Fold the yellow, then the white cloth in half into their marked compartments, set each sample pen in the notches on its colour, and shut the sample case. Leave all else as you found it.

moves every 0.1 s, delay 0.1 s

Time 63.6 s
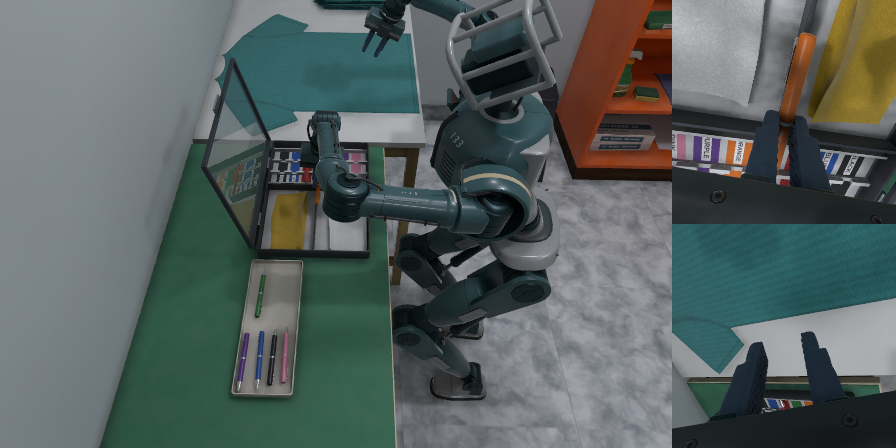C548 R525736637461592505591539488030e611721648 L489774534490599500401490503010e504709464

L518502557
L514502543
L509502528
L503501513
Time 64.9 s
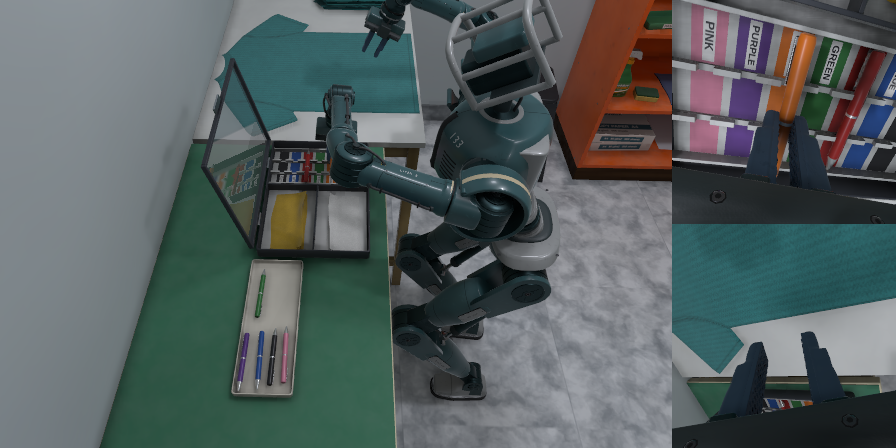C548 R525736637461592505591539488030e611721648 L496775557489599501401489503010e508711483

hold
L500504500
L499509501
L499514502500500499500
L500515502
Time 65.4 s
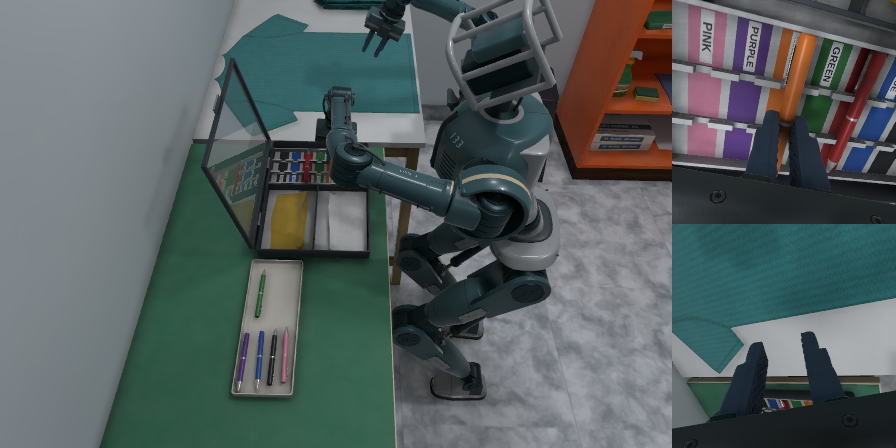C548 R525736637461592505591539488030e611721648 L496777557489599501401489503010e508712483

L500514501
L500511500
L500508500
L500505500
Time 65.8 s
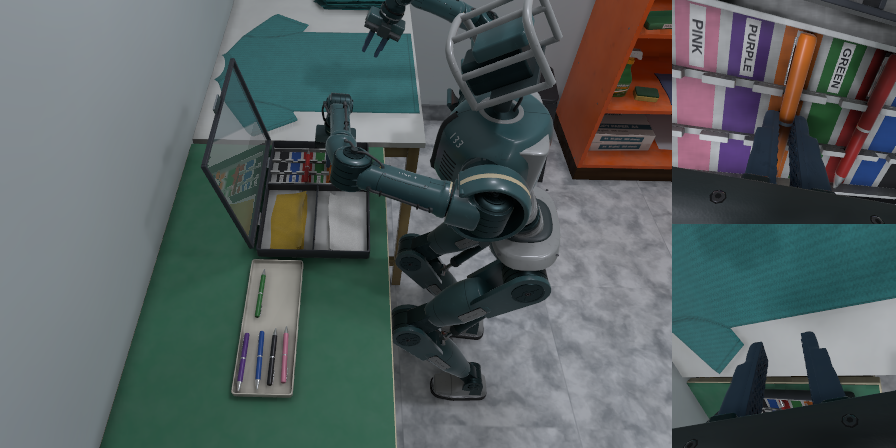C548 R525736637461592505591539488030e611721648 L495783558490600501401490503010e507715484

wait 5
L501499501
hold
L502500501
hold
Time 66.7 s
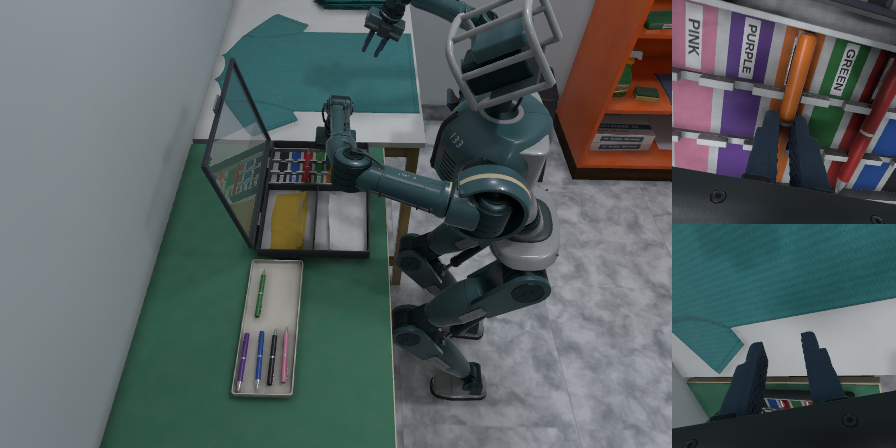C548 R525736637461592505591539488030e611721648 L496784558490599501401490503010e508716484

hold
L501500501499500500510
hold
L501500500
hold
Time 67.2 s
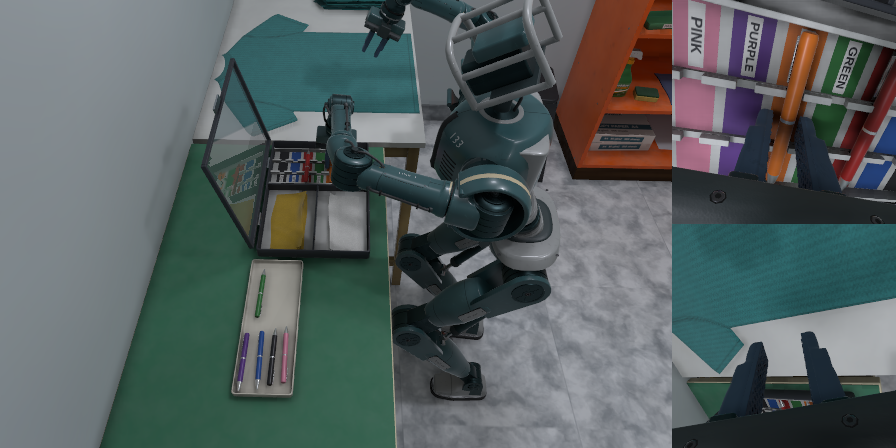C548 R525736637461592505591539488030e611721648 L496784558490599500401490503020e508716485

hold
hold
L500491500e501491499
L499481498501500499500
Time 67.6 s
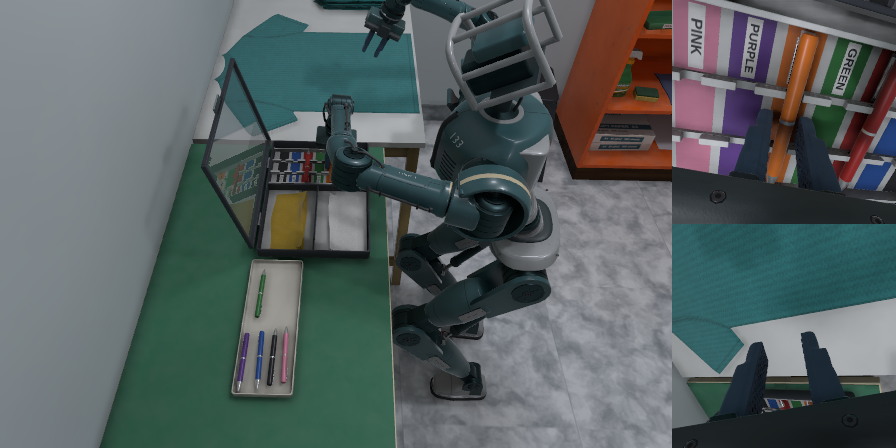C548 R525736637461592505591539488030e611721648 L496784558490599500401490503020e508716485

L495474489
L491475476
L486484459
L482493446e491491447
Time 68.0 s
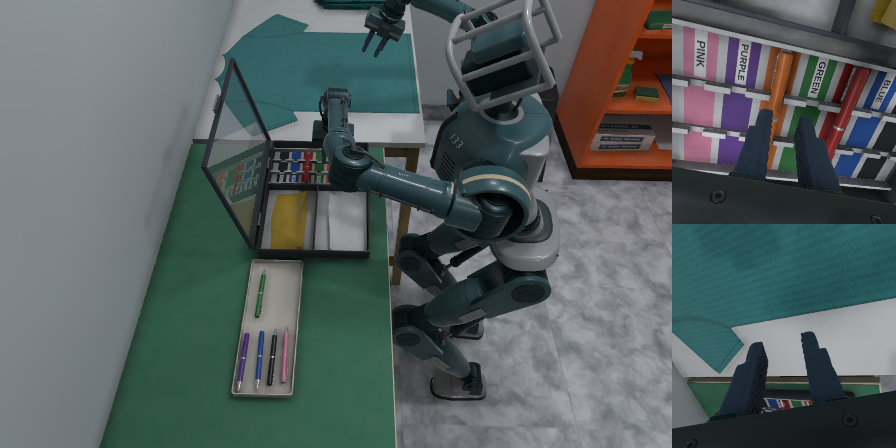C548 R525736637461592505591539488030e610721648 L493774551490600501401490503020e507710479

L479498438500500500500
L479498438
L479499439
L479499440e507499446
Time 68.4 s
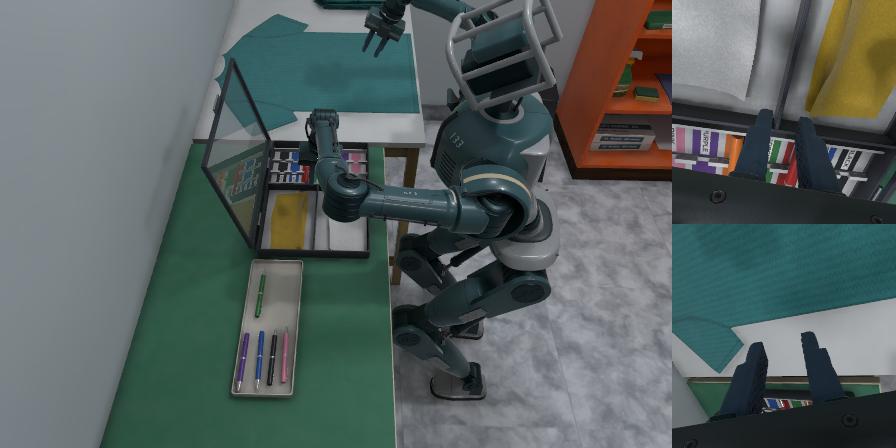C548 R525736637461592505591539488030e611721648 L485773526490600501401490503020e504708455

L479499439e511498447
L479498439e514500450
L479498440e516503454
L479498440e518503457
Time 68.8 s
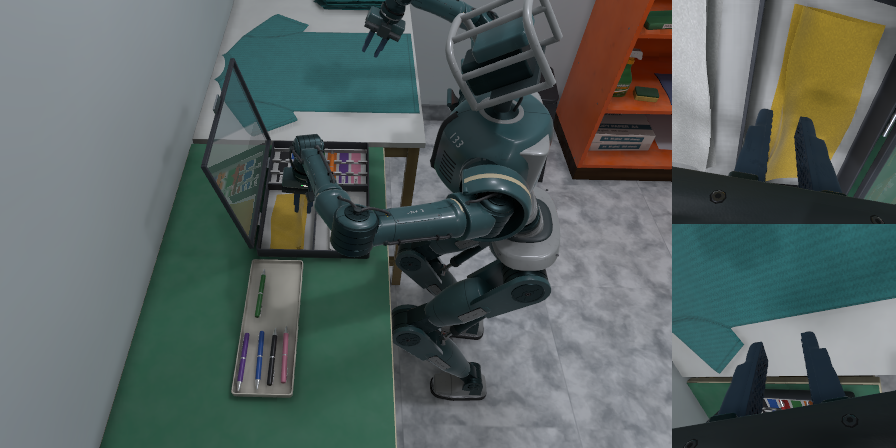C548 R525736637461592505591539488030e611721648 L476772500490600501401490503020e508708433

L479498440e520502460
L479499439
L478499439
L478499441500500499500
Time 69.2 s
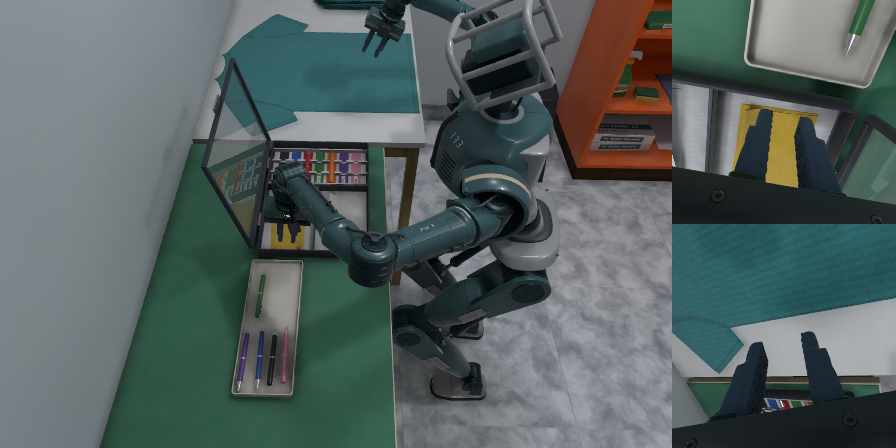C548 R525736637461592505591539488030e611721648 L468772475491600501400491503020e516710416

L475502442500501496500
L474505446499501494500e503504495
L479505459499501494500e498501502
L486503474499501496500
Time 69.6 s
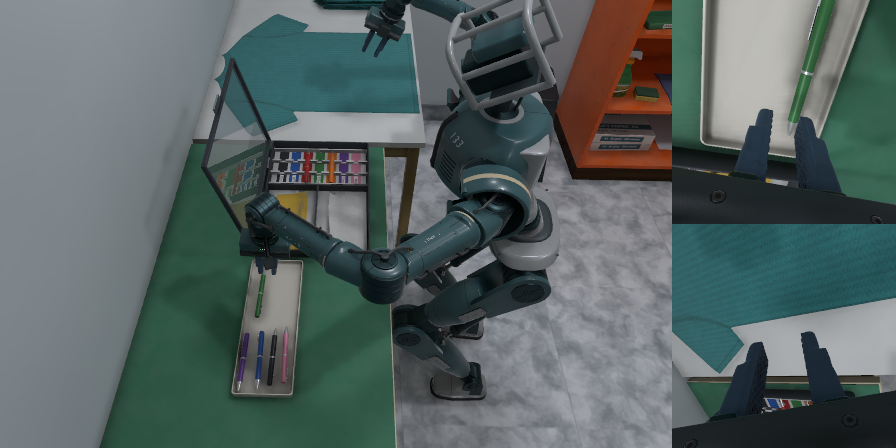C548 R525736637461592505591539488030e611721648 L458773451497600501400497504020e521713409

L493501488499501498500
hold
L499500500
hold
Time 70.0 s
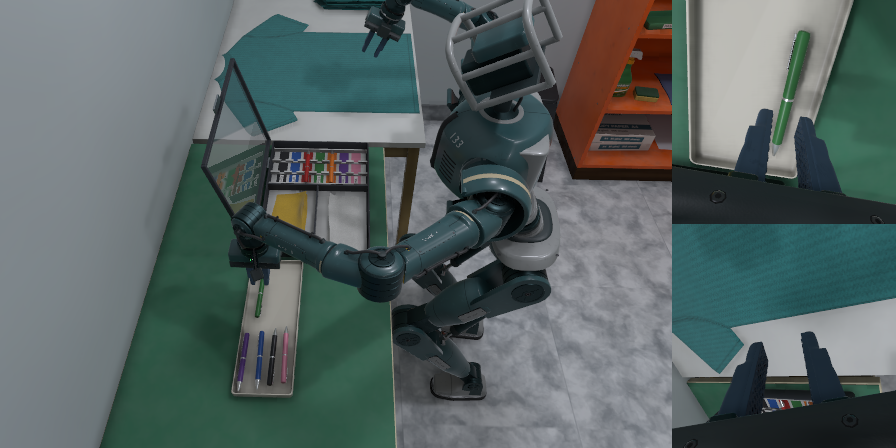C548 R525736637461592505591539488030e611721648 L455773446501600501400501505020e520713410

L500501500
L500505500
L500511500
L499517500
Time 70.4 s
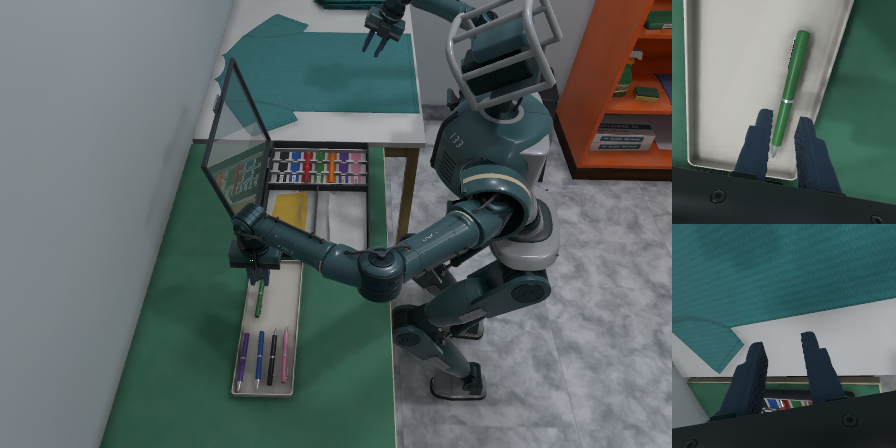C548 R525736637461592505591539488030e611721648 L455775446500600500400500505020e520714410

L499521500
L500520500500499501500
L500517500
L500511500
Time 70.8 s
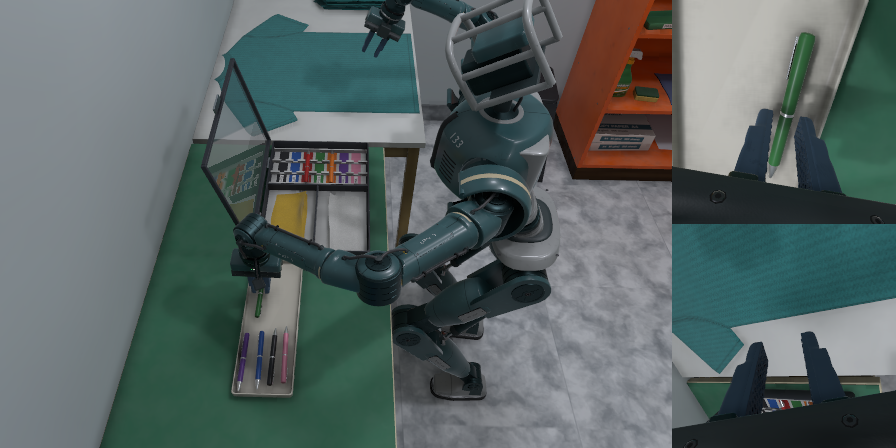C548 R525736637461592505591539488030e611721648 L455783446500600500400500504020e519717410

L500508500
hold
hold
hold
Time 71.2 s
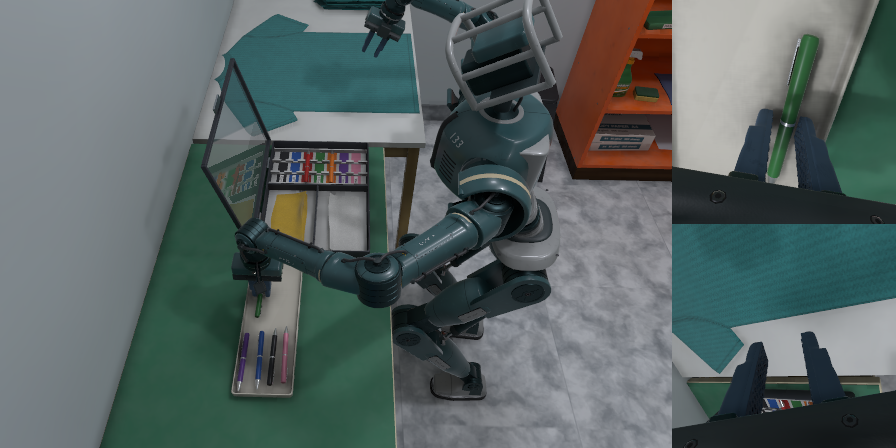C548 R525736637461592505591539488030e611721648 L455785446500600500400500504020e519718410

L500500500500500500480
hold
hold
hold
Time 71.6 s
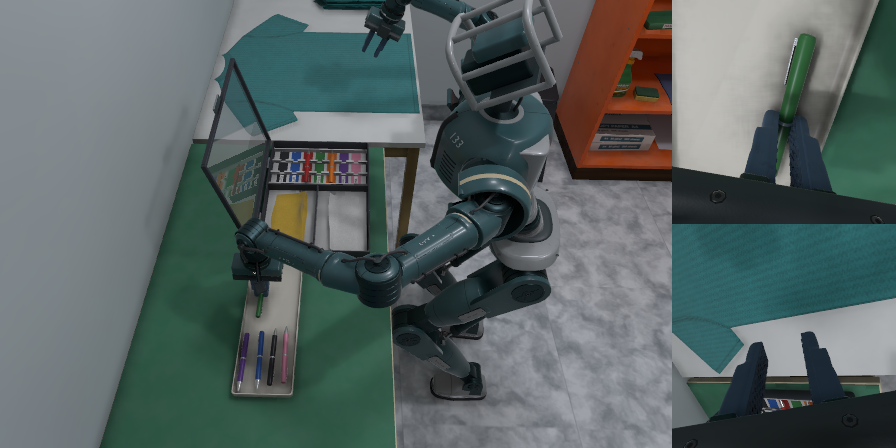C548 R525736637461592505591539488030e611721648 L455785446500600500400500504010e519718410

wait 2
L500491500
L501482501
L503472506500500501500e502485499
L508469513500500502500
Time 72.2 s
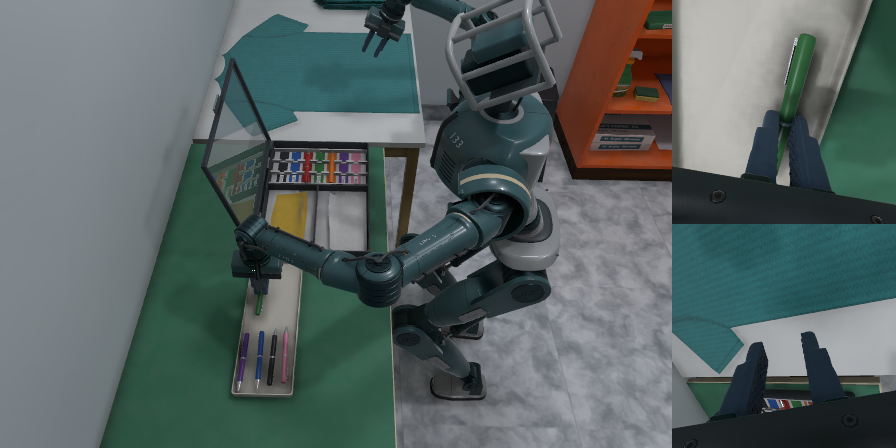C548 R525736637461592505591539488030e611721648 L455782447499600500400499504010e520717410

L516474529500500504500
L523486545500499506500
L524495556500499505500
L521499560500499503500e485494521
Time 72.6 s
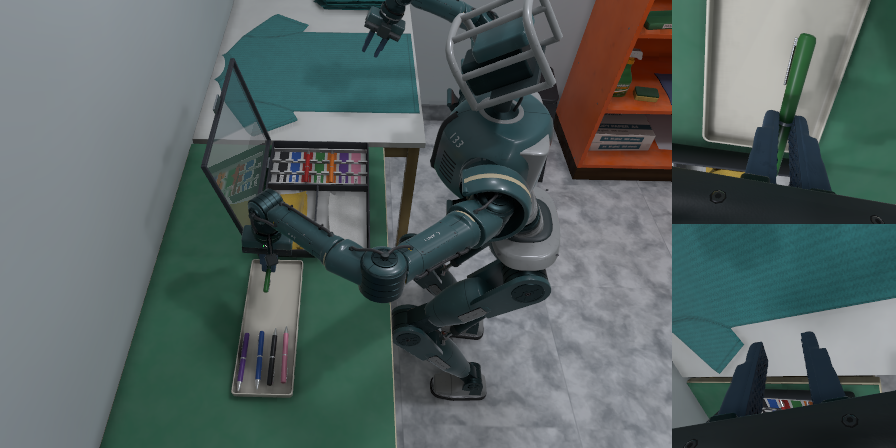C548 R525736637461592505591539488030e611721648 L461772458493600500400493504010e521712409

L518502562e481493529
L516503563e478496537
L516503563e479498540
L516503563e480497545
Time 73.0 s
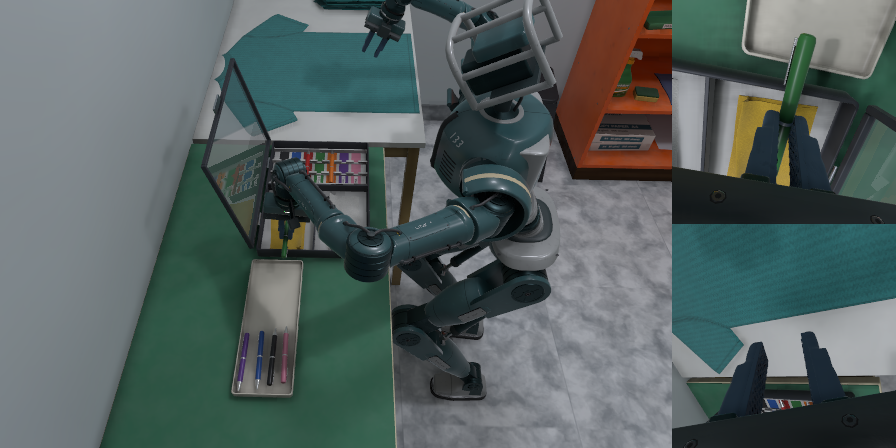C548 R525736637461592505591539488030e611721648 L469772484490600499401490503010e513710421

L516503563e483497547
L516503563
L517503564
L516502564
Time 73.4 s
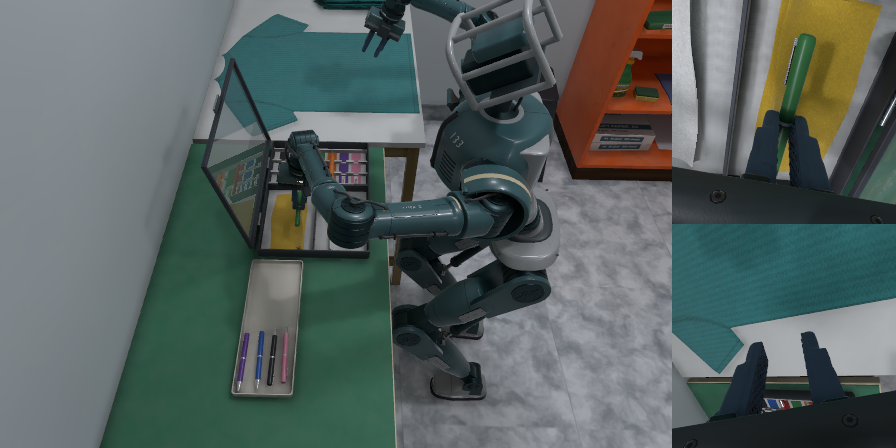C548 R525736637461592505591539488030e611721648 L475773510490600500401490503010e506709441

L516503564e497500557
L516503564
L515502562
L515503559
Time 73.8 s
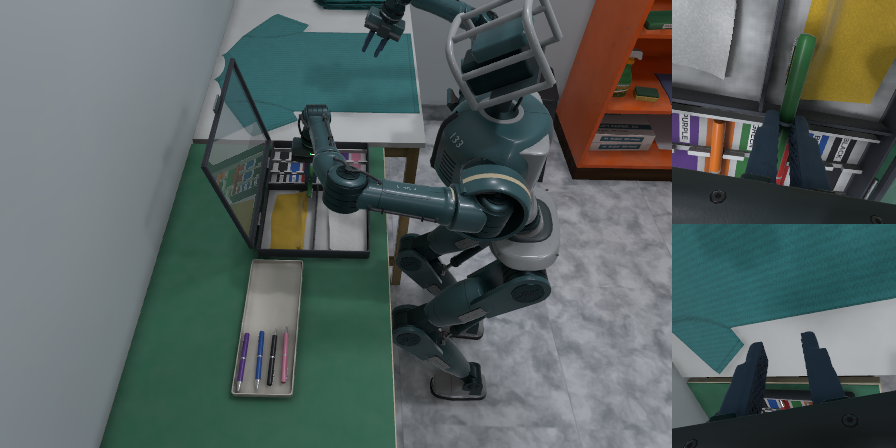C548 R525736637461592505591539488030e611721648 L482774537490600500400490503010e504710465

L512502546
L507501530
L502500514
hold
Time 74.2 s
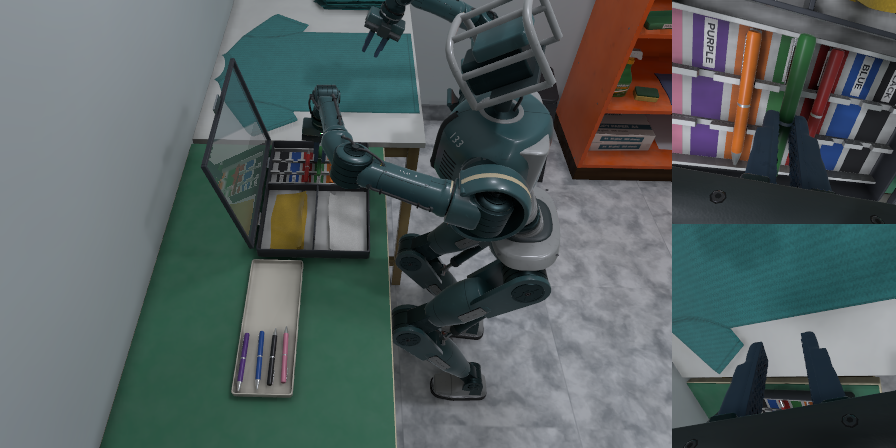C548 R525736637461592505591539488030e611721648 L487775557490600500400490503010e508713485

hold
hold
hold
L499504500e500500501
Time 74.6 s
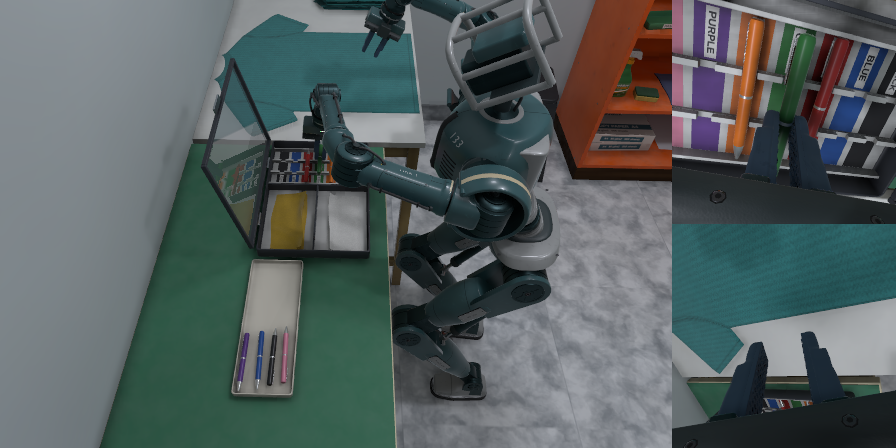C548 R525736637461592505591539488030e611721648 L487775558490600500401490503010e508713485

L499509499e500501500
L499514499
L499516499
L499514500
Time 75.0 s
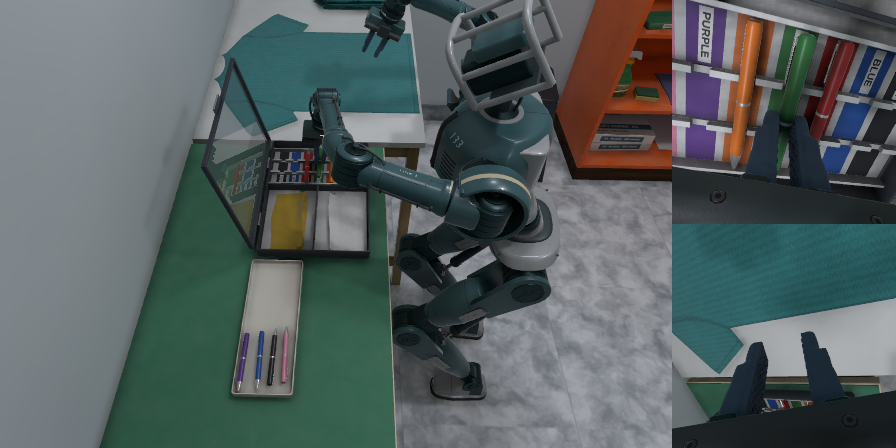C548 R525736637461592505591539488030e611721648 L487779558490600500401490503010e508714486

L500512500
L500508500
L500505500
hold
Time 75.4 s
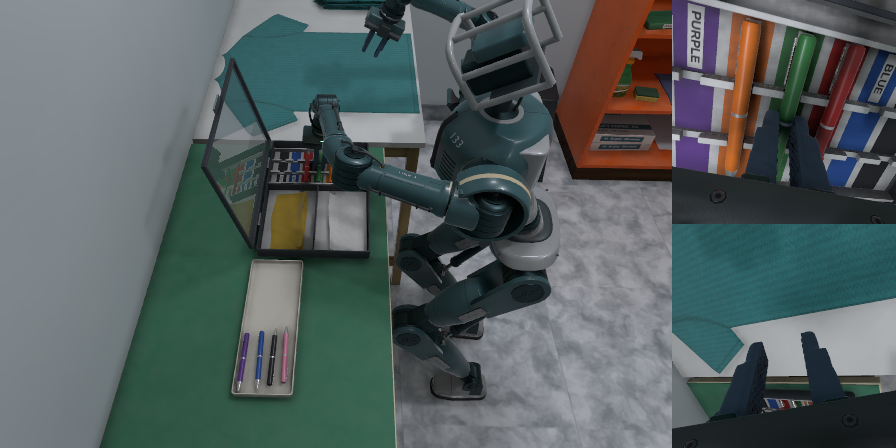C548 R525736637461592505591539488030e611721648 L487784558490600500401490503010e508717486

hold
hold
L500500500500501500510
L500500500500500500507
hold
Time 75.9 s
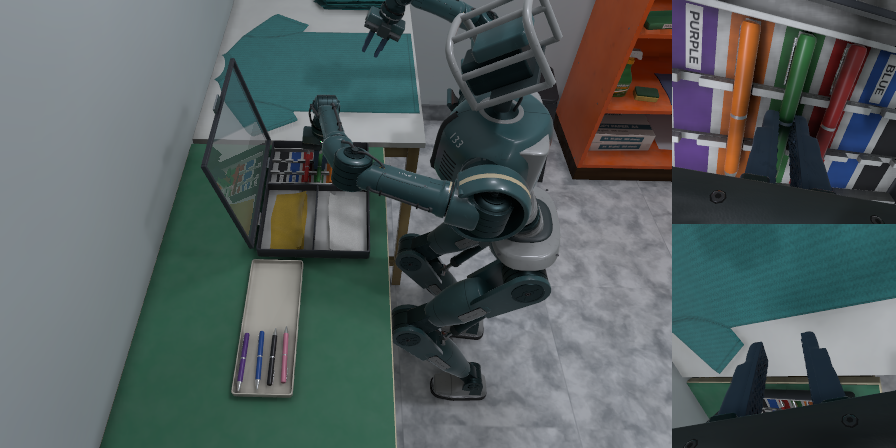C548 R525736637461592505591539488030e611721648 L487784558490600500401490503014e508717486

hold
hold
hold
L500490500
L500479497
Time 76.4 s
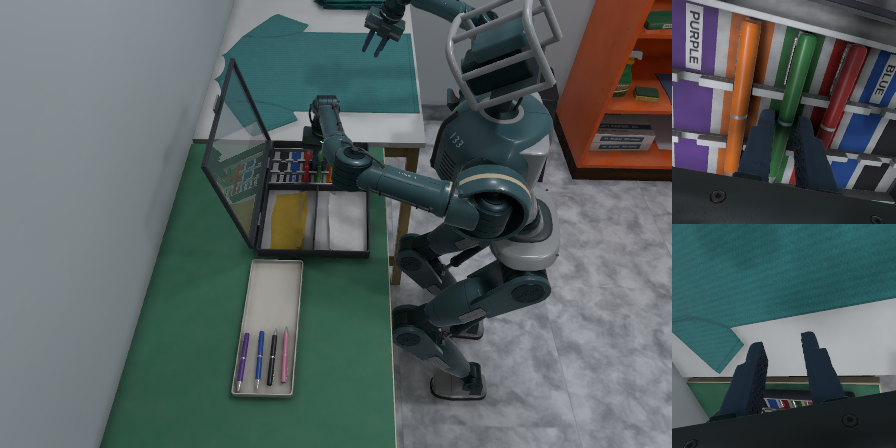C548 R525736637461592505591539488030e611721648 L487784558490600500401490503017e508717486

L499474486
L498476471e492483470
L496484453e490484452
L494493440e491489440
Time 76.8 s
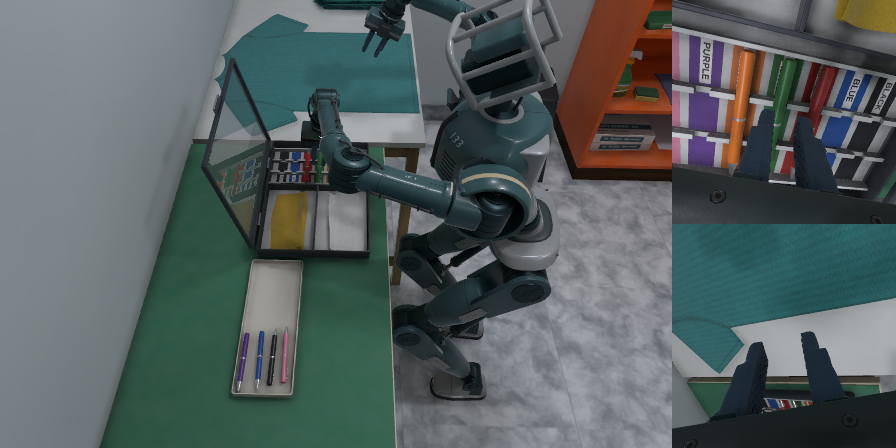C548 R525736637461592505591539488030e611721648 L486774550490599500401490503017e506712479

L493499433e495493435
L493499431
L493498432
L493499432
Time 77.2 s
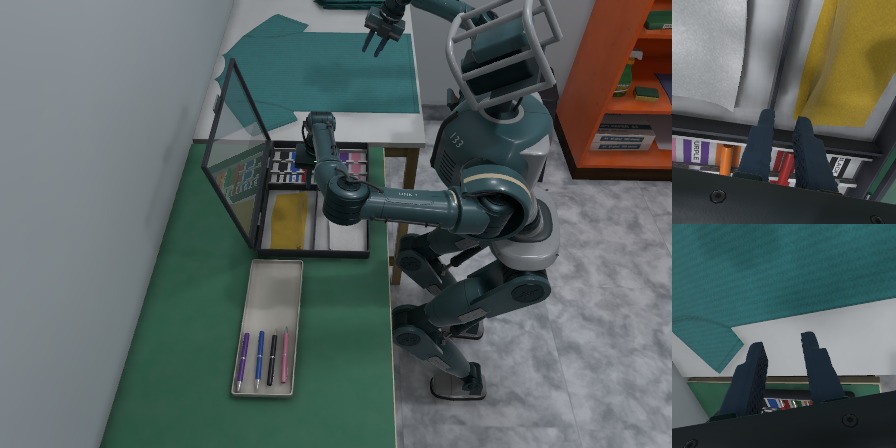C548 R525736637461592505591539488030e611721648 L483772519490599501401490503017e505708446

L493499432e516499440
L494499432e521500442
L494498433e526501443
L493499433e529503448
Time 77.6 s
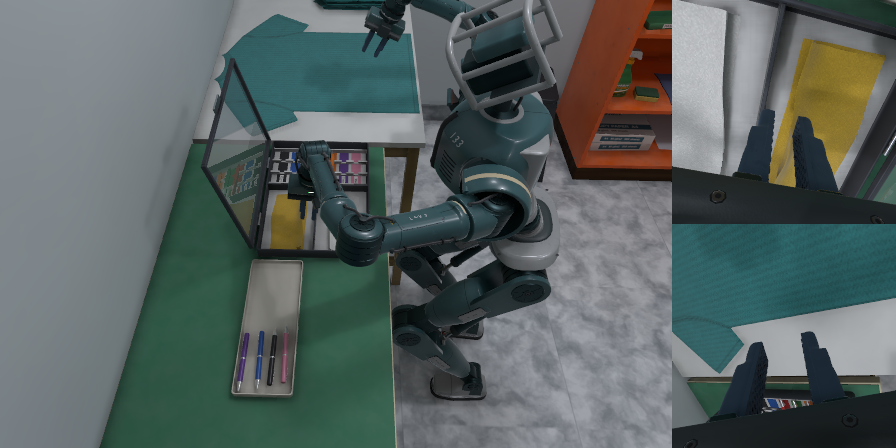C548 R525736637461592505591539488030e611721648 L481772494490599500401490503017e510708427

L492499433e532504452
L493499434500500499500e533506458
L493499432
L493500433499500498500
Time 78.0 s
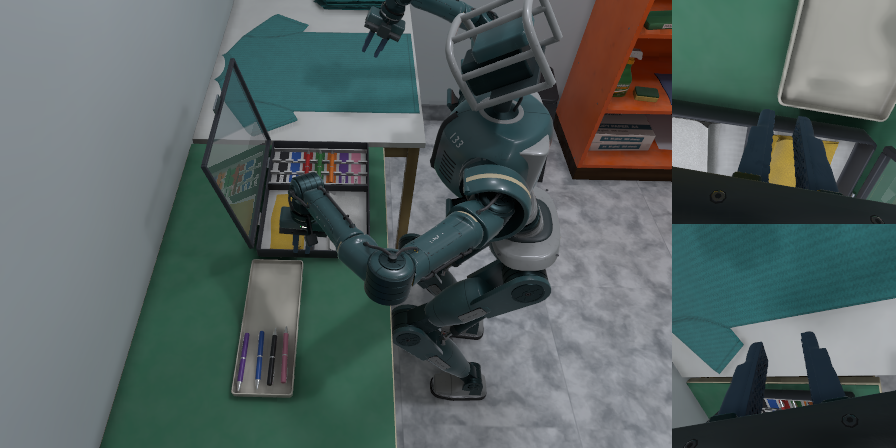C548 R525736637461592505591539488030e611721648 L478771466491600501400491503017e524710406

L493502433499499497500
L493502433500499497500
L493502433500499497500e526505482
L493502434499499497500e521502487
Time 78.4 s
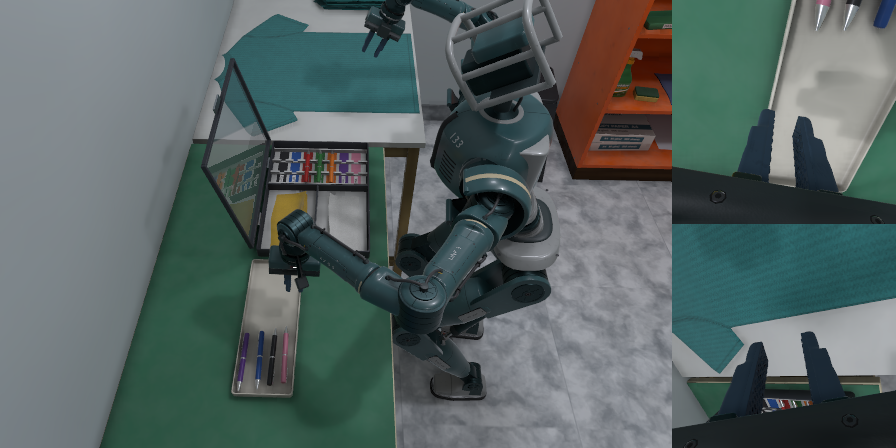C548 R525736637461592505591539488030e611721648 L475772434495600501400495502017e540715392

L493502434499498497500
L494502437
L495502451500499498500
L497501468
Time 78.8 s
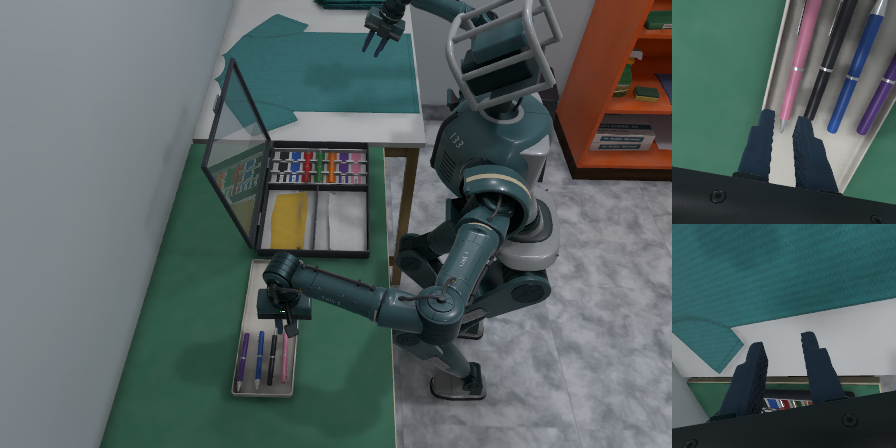C548 R525736637461592505591539488030e611721648 L473773410499600501400499500017e545716389

L498500485
L499500495499500500500
hold
hold
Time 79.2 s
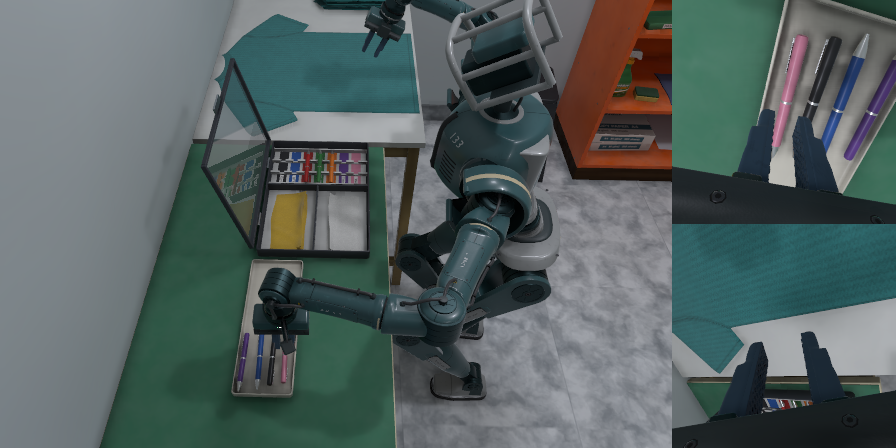C548 R525736637461592505591539488030e611721648 L473773404500600501400500500017e546716389

hold
L499505501
L499511502
L499518502
L500522503
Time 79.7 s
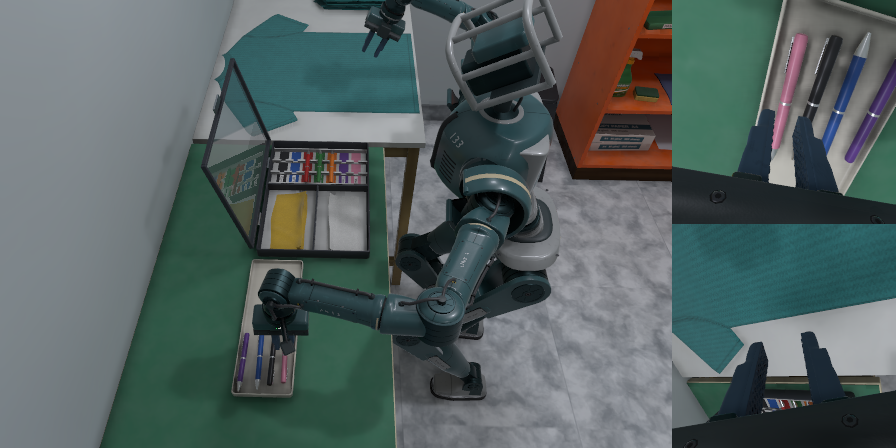C548 R525736637461592505591539488030e611721648 L472775405500600500400500500017e545717389

L500521502
L500518501
L499512500
L499508500
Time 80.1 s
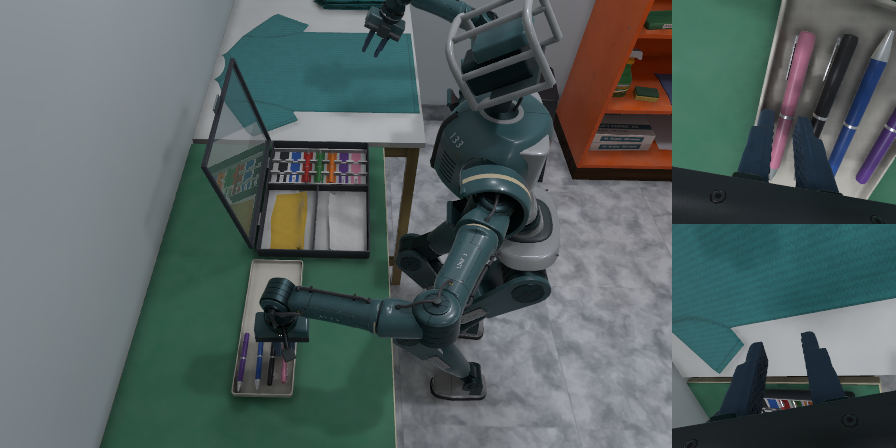C548 R525736637461592505591539488030e611721648 L472784406500600500400500500017e544719389

L500504500
L501501500499499500500
hold
L500500500
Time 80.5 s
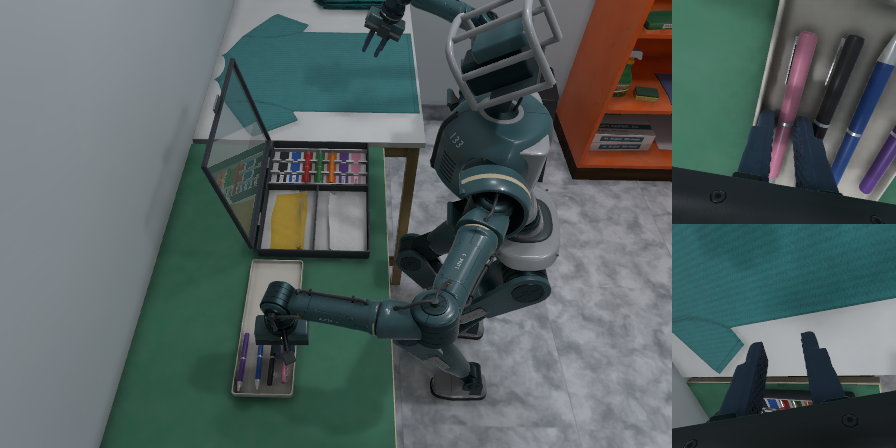C548 R525736637461592505591539488030e611721648 L472786406500600500400500499017e544719389

hold
hold
L500500500500500500483
hold
hold
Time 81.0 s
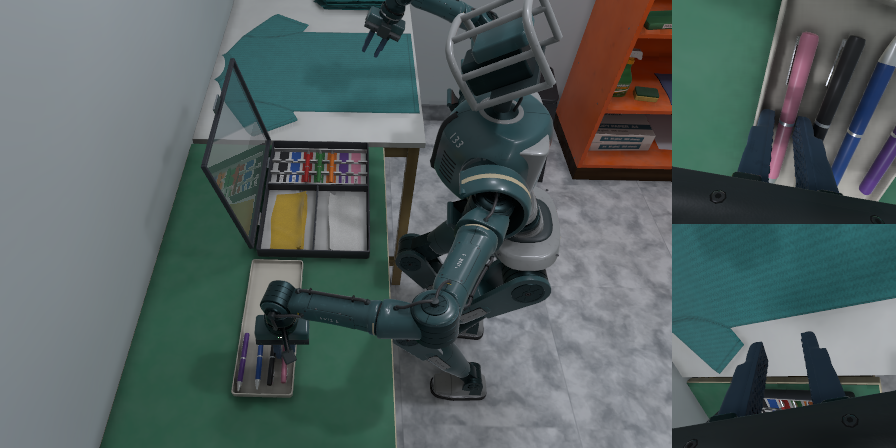C548 R525736637461592505591539488030e611721648 L472786406500600499400500499015e544719389

hold
hold
hold
L500492500
L500483501e501493500
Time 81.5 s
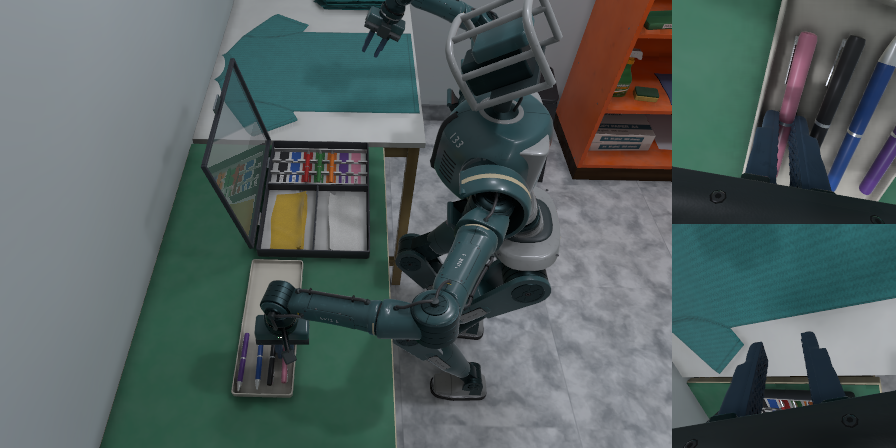C548 R525736637461592505591539488030e611721648 L472786406500600499400500499010e544719389

L502472506500501501500
L505468515
L510477532500501501500
L513487548501501502500
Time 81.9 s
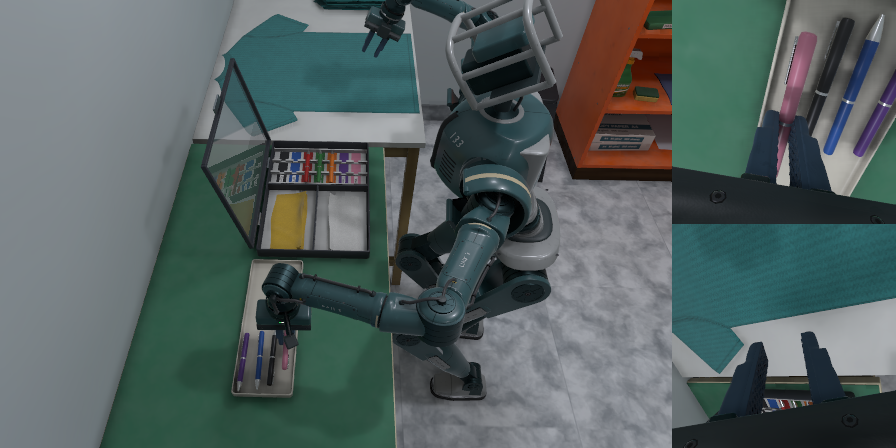C548 R525736637461592505591539488030e611721648 L473774410499600499400499500010e545717389

L516495559501501503500
L518497562501501503500e490495506
L518498562500501502500e486493508
L518498563501501502500e481491512
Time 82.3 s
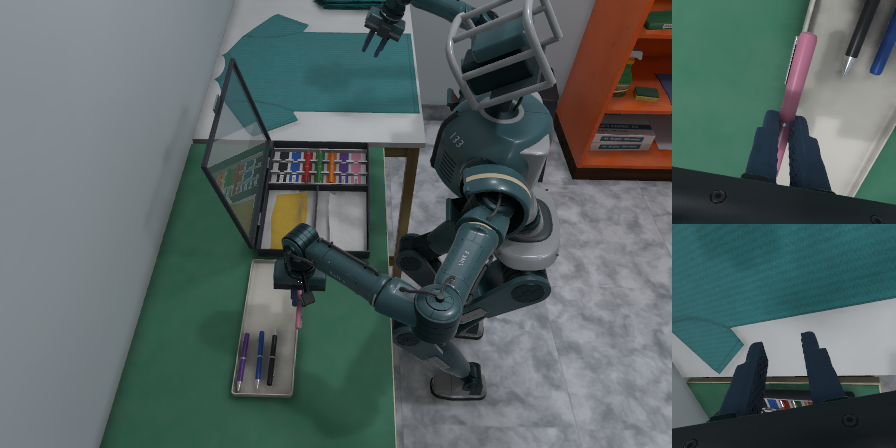C548 R525736637461592505591539488030e611721648 L480772434494600500400494501010e544715390

L518499563501501502500
L518499563501501502500
L518501562
L518502562500501501500
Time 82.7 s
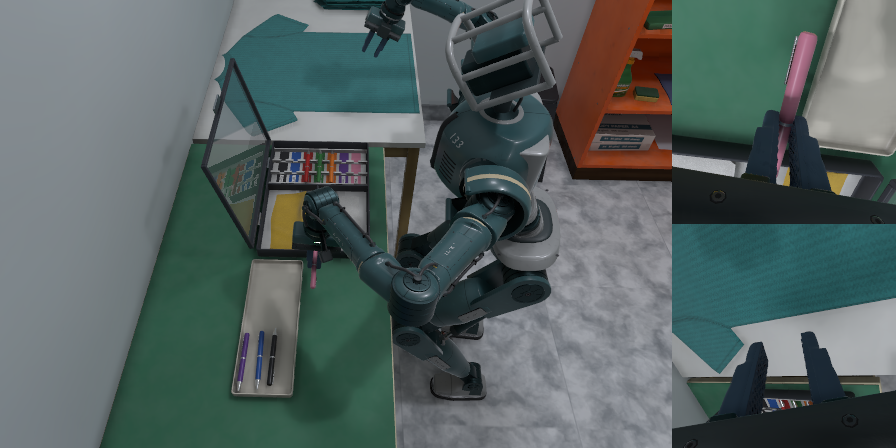C548 R525736637461592505591539488030e611721648 L487771461491600500400491503010e534712396

L518502563e463491539
L518502562e465489543
L518503562
L517503562
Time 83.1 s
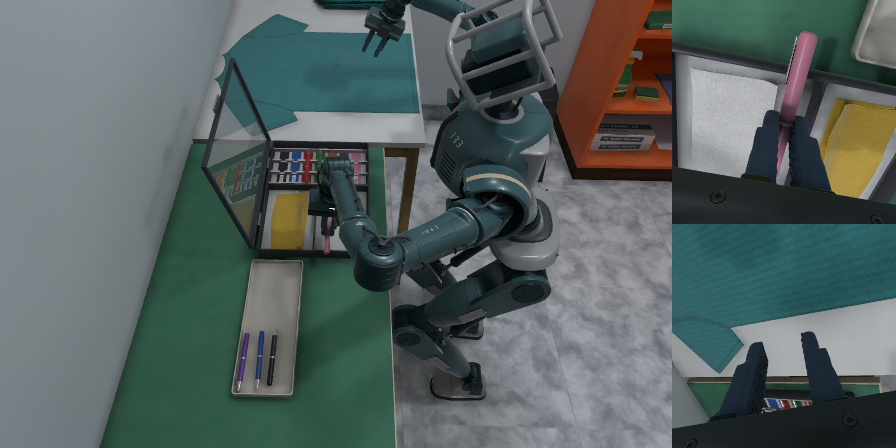C548 R525736637461592505591539488030e611721648 L495772487489599500401489503010e519708412

L517503563
L518502563e478496560
L518503562e483498561
L517503562e489499563
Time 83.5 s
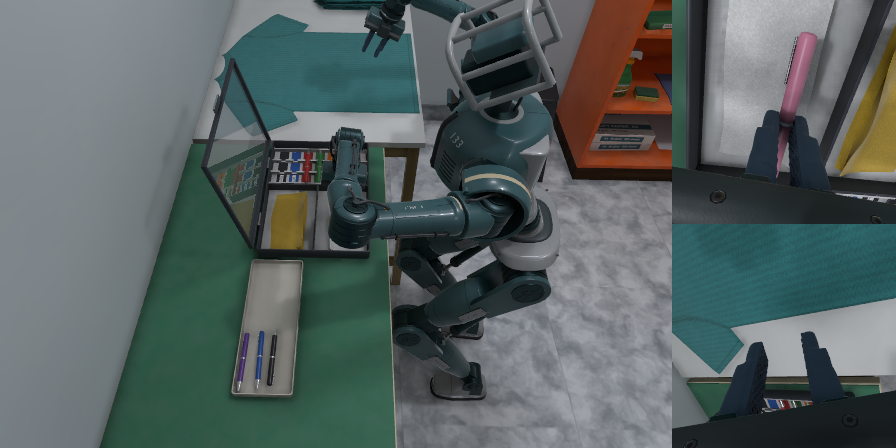C548 R525736637461592505591539488030e611721648 L502773514490599500401490503010e507707437

L517503562
L517502561
L517502562
L516503558e509504558
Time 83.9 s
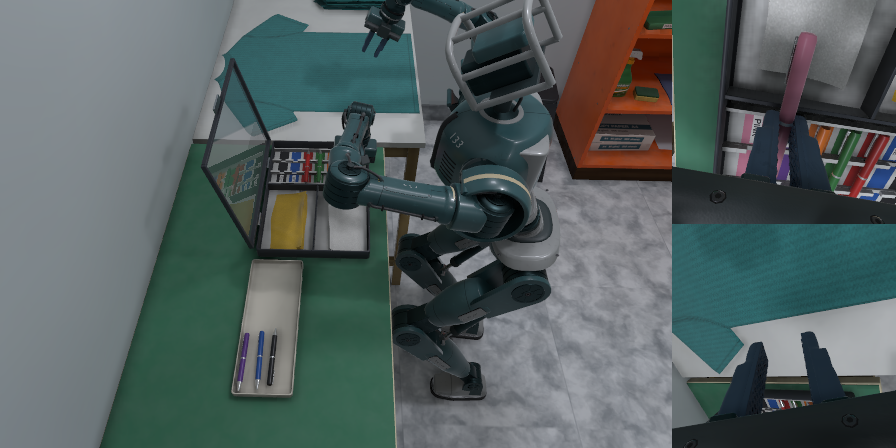C548 R525736637461592505591539488030e611721648 L509774540490599500401490503010e504707464

L512502545e510502544
L507501529
L503500515
hold
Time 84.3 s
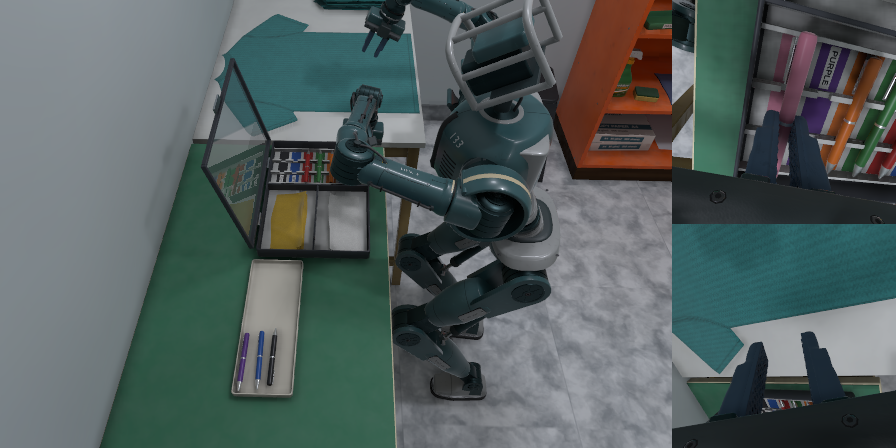C548 R525736637461592505591539488030e611721648 L514775557490599500401490503010e508709483

hold
hold
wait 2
L499500499
hold
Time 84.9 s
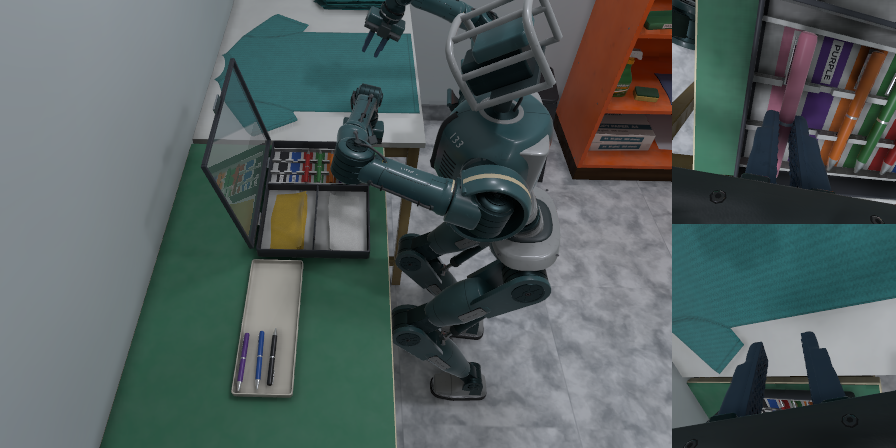C548 R525736637461592505591539488030e611721648 L514775557490599501401490503010e508709484

hold
hold
L499505501
L499510501
L499514502
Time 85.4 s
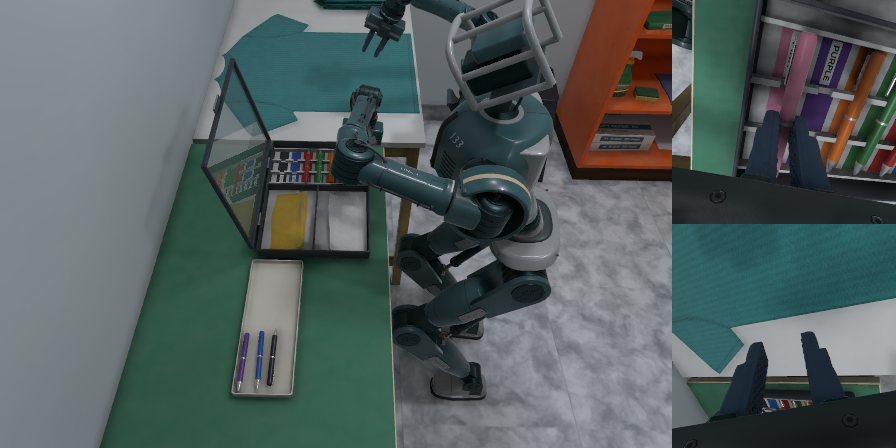C548 R525736637461592505591539488030e611721648 L514776557490599500401490503010e508709484

L498516502500499499500
L498515501
L500512500500500500500
L501508500
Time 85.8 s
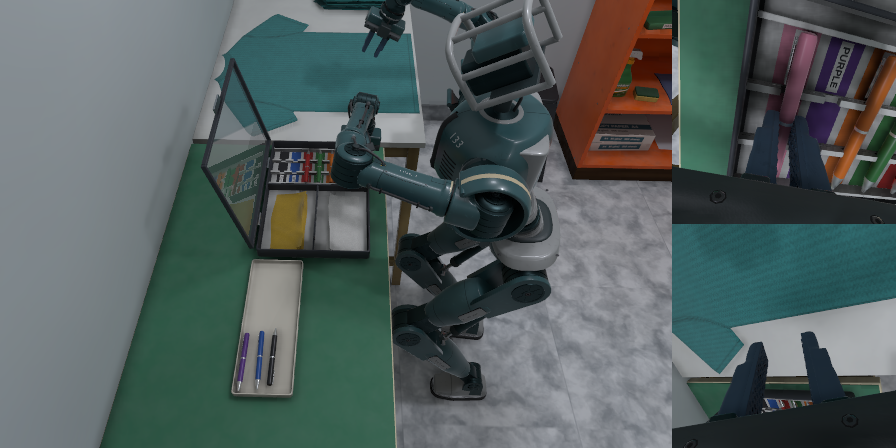C548 R525736637461592505591539488030e611721648 L513783558491600500400491502010e508713485

L500505500
hold
L500501500
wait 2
L500500500500500500510
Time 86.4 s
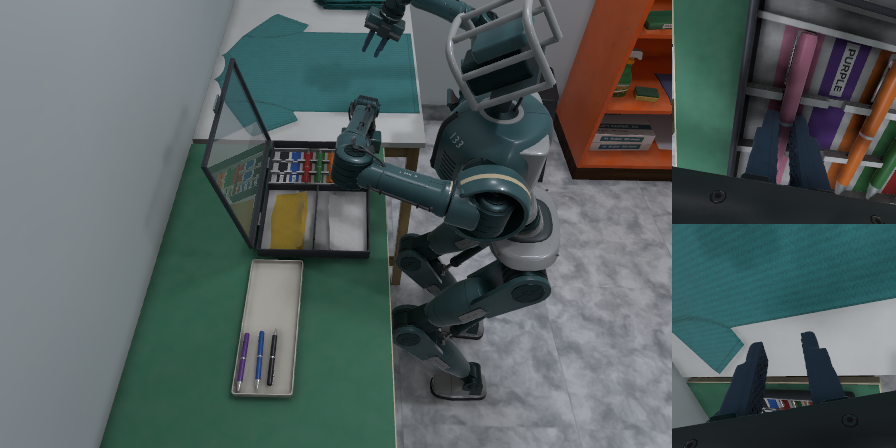C548 R525736637461592505591539488030e611721648 L513784558490599500401490503010e508715485

hold
hold
hold
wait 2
L500489500
